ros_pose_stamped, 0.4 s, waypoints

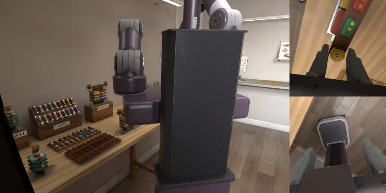R 335 -102 303, 0 0 -100, 0 -100 0, 94. L 481 127 151, 0 1 -100, 55 84 1, 36. Base. Camera -638 240 498, 95 -15 -26, -16 -99 0
right_pose: {position: {x: 0.3353, y: -0.1025, z: 0.3029}, orientation: {x: 1.000, y: 0.000, z: -0.001, w: 0.000}}
right_gripper: {position: 0.0940}
left_pose: {position: {x: 0.4805, y: 0.1266, z: 0.1505}, orientation: {x: -0.287, y: -0.958, z: -0.004, w: 0.000}}
left_gripper: {position: 0.0358}
base: {forward: 0.0000, left: 0.0000, turn_left: 0.000}

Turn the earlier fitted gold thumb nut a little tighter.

right_pose: {position: {x: 0.3352, y: -0.1026, z: 0.3029}, orientation: {x: 1.000, y: 0.000, z: -0.001, w: 0.001}}
left_pose: {position: {x: 0.4790, y: 0.1281, z: 0.1663}, orientation: {x: -0.275, y: -0.961, z: -0.004, w: 0.001}}
